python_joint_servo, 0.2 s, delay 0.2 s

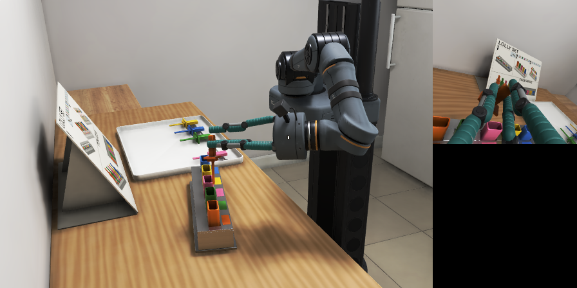R joints -54 -23 64 69 -117 125 -160, 504 429 210, 85 -53 -9, -10 -32 94, 25. Torso joints 695. Base. Camera 770 1317 568, -27 -89 -37, -95 30 -4
arm.servo_j([-0.951, -0.399, 1.110, 1.207, -2.038, 2.181, -2.793])
arm.gripper.move(0.025)
torso.move(0.695)
base.move(0.000, 0.000, 0.000)

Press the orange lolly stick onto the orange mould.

arm.servo_j([-0.926, -0.452, 1.167, 1.178, -2.147, 2.043, -2.930])
arm.gripper.move(0.000)
